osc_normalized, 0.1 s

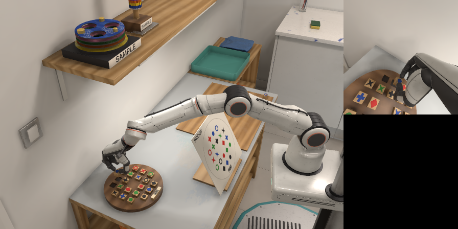R 869 160 825, -7 6 -100, 95 -30 -9, 9, tips 25 44 155, 26 84 157, 9 62 97, -14 58 86, -31 57 78. Base. Camera 368 1173 1971, 18 -78 -60, -98 -22 -2

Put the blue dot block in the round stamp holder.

[0.000, 0.000, -0.007, 0.000, 0.000, 0.000, 1.00, 0.000, 0.000, 0.000, 0.000, 0.000, 0.000, 0.000, 0.000, 0.000, 0.000, 0.000, 0.000, 0.000, 0.000, 0.000, 0.000, 0.000, 0.000]
